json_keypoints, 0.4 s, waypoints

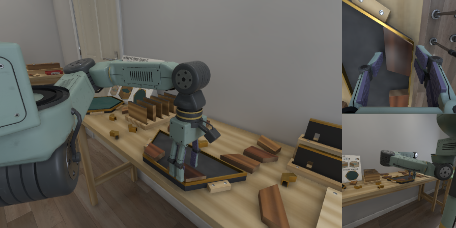R 526 -82 52, -1 0 -100, -99 11 1, 60. Camera 176 -309 377, 72 58 -38, 63 -78 2
{"arm": {"points": [527.0, -82.4, 172.3, 566.1, -86.2, 52.1, 486.7, -77.7, 52.6]}}

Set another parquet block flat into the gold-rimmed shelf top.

{"arm": {"points": [538.4, -130.2, 198.3, 576.2, -143.7, 78.4, 501.3, -116.2, 78.2]}}
